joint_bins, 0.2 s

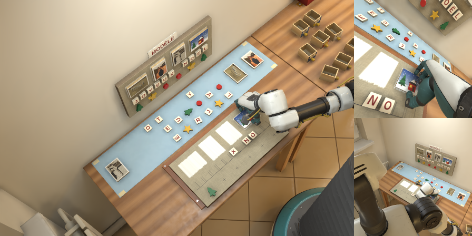R joints -10 30 114 -1 -91 74, 344 -427 22, -4 8 -100, 43 -90 -9, 33, tips 16 14 111, 16 80 113, 6 45 63, -10 43 56, -22 41 51. Torso joints 370. Base. Camera 623 213 1298, -2 -48 -88, -98 19 -8

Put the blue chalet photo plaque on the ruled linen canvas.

128 128 128 128 128 128 94 127 128 129 128 129 130 128 128 128 128 128 128 128 128 128 128 128 128 128
